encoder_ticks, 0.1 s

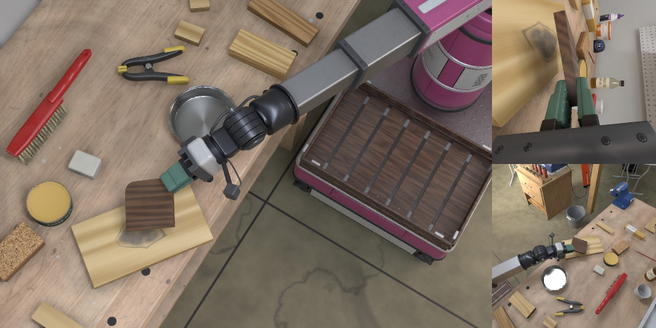R joints 21 98 154 151 -9 -26 103, 878 -374 100, 86 -41 -31, 26 -18 95, 11. Camera 1289 -22 1609, -32 -15 -93, -52 85 4
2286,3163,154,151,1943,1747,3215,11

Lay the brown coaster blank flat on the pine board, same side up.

2295,3150,174,171,2142,1765,2978,0
